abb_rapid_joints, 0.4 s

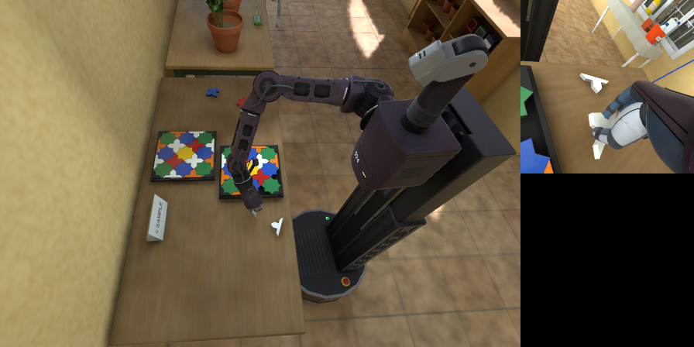R joints 94 18 -143 85 -15 36 69, 425 -29 54, 0 1 -100, -48 88 1, 8, tips 15 25 104, 13 54 105, 6 38 53, -8 35 47, -18 35 43. Torso joints 737. Base. Camera 522 396 979, -13 -52 -85, -99 14 6
MoveAbsJ [94.5,18.1,-142.7,85.4,-14.8,35.7,68.7], vmax, fine, tool0;
g_MoveTo 8.4;
Set_thumb [14.9,24.7,103.9];
Set_index [13.1,53.6,104.9];
Set_middle [5.6,37.8,52.9];
Set_ring [-8.2,35.0,47.4];
Set_little [-18.0,34.7,42.9];
Set_torso [737.5];
Set_base [0.0,0.0,0.0];

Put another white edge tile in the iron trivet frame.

MoveAbsJ [93.5,15.6,-142.1,81.1,-26.3,54.7,52.3], vmax, fine, tool0;
g_MoveTo 0.0;
Set_thumb [16.2,47.3,95.8];
Set_index [16.9,30.4,95.4];
Set_middle [5.6,37.8,52.8];
Set_ring [-8.4,36.2,47.2];
Set_little [-17.5,34.0,43.4];
Set_torso [736.4];
Set_base [0.1,-0.2,0.0];
